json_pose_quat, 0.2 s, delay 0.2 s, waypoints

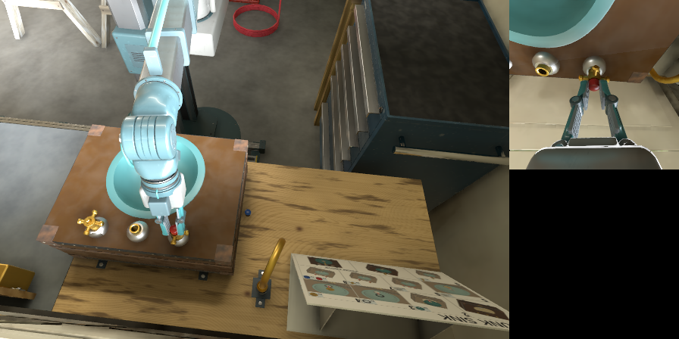R 189 -794 235, 3 -32 -95, 99 13 -1, 18. Camera 362 -970 823, -3 49 -87, 99 11 3
{"arm": {"position": [0.189, -0.794, 0.235], "rotation": [0.119, 0.648, 0.744, -0.112], "gripper": 0.018}}

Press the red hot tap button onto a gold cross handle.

{"arm": {"position": [0.189, -0.794, 0.236], "rotation": [0.118, 0.649, 0.744, -0.110], "gripper": 0.033}}
